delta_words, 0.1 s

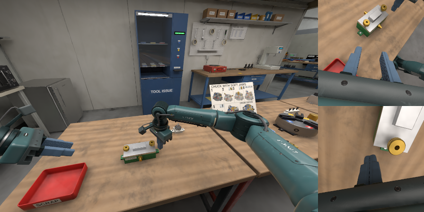R 6 423 376, 0 100 0, -62 0 79, 0. L -301 288 246, 59 69 43, 67 -13 -73, 38. Base. Camera 506, 0 46 89, 100 0 0

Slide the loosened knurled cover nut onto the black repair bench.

R left 15 up 12 away 10 tipaway 0 open 38 L right 0 B500500500
